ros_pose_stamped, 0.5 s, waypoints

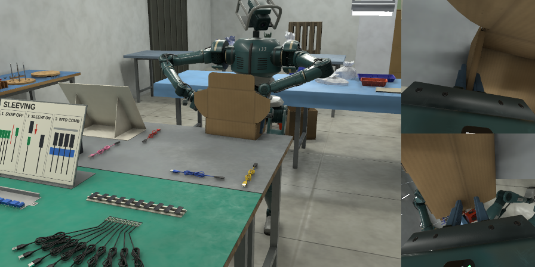R 383 -140 902, 4 89 -45, -2 -45 -89, 28. L 470 136 830, 38 -3 -92, -5 -100 1, 9. Base. Camera 2350 580 1436, -88 -36 -31, -37 93 -2
right_pose: {position: {x: 0.3827, y: -0.1399, z: 0.9015}, orientation: {x: -0.851, y: 0.018, z: -0.013, w: 0.525}}
right_gripper: {position: 0.0280}
left_pose: {position: {x: 0.4702, y: 0.1361, z: 0.8296}, orientation: {x: 0.981, y: -0.022, z: 0.194, w: 0.009}}
left_gripper: {position: 0.0094}
base: {forward: 0.0000, left: 0.0000, turn_left: 0.000}

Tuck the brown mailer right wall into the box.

right_pose: {position: {x: 0.3992, y: -0.1236, z: 0.9066}, orientation: {x: -0.901, y: 0.023, z: -0.013, w: 0.433}}
right_gripper: {position: 0.0634}
left_pose: {position: {x: 0.4719, y: 0.1385, z: 0.8136}, orientation: {x: 0.977, y: -0.020, z: 0.211, w: 0.005}}
left_gripper: {position: 0.0083}
